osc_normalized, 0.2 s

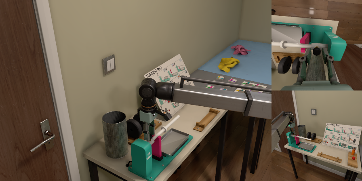R 902 466 177, 0 0 -100, -12 99 0, 35. Camera 296 1297 915, 56 -70 -45, -79 -61 -5

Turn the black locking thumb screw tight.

[0.000, 0.000, 0.000, 0.000, 0.000, -0.344, 0.59]
